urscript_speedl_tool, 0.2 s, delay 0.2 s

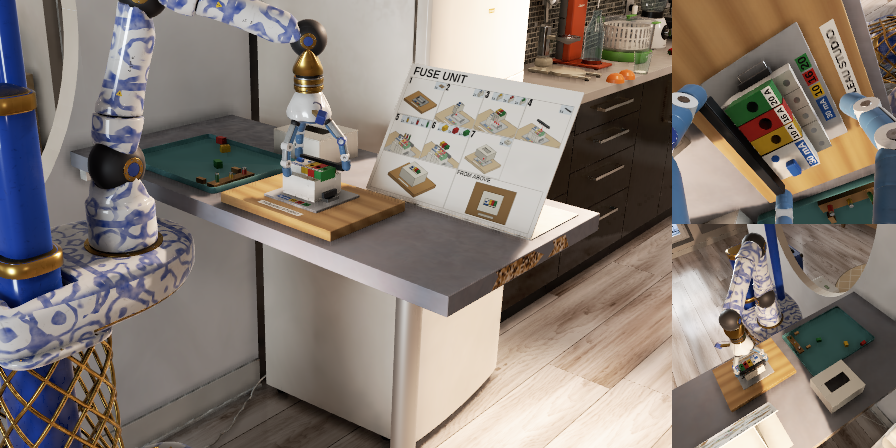R -51 512 1633, 0 100 -1, -98 0 22, 129, tips 0 -78 146, 53 31 150, -67 39 146. Base. Camera 614, 0 37 93, 100 -1 0

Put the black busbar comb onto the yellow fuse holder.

speedl(in_tool([-0.001, 0.000, 0.020, 0.00, 0.00, 0.00]), a=5)
rq_move(51)
set_thumb([0.000, 0.000, 0.000])
set_index([0.000, 0.000, 0.000])
set_middle([0.000, 0.000, 0.000])
set_base([0.000, 0.000, 0.00])
